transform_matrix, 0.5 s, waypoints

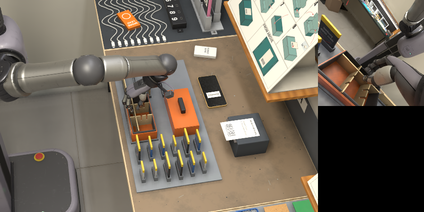R 462 -169 80, -5 -2 -100, -100 -1 5, 10, tips 13 28 105, 21 51 106, 5 52 105, -8 34 49. Base. Camera 280 -1317 1433, 15 64 -76, 98 -19 3
matrix: 0.007 -0.999 -0.052 0.462 -1.000 -0.006 -0.021 -0.169 0.021 0.052 -0.998 0.080; gripper: 0.010; thumb: 0.013 0.028 0.105; index: 0.021 0.051 0.106; middle: 0.005 0.052 0.105; ring: -0.008 0.034 0.049
base: 0.000 0.000 0.000

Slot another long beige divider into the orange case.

matrix: 0.669 -0.743 -0.019 0.460 -0.743 -0.668 -0.036 -0.126 0.014 0.038 -0.999 0.084; gripper: 0.013; thumb: 0.013 0.026 0.105; index: 0.021 0.052 0.106; ring: -0.008 0.034 0.055
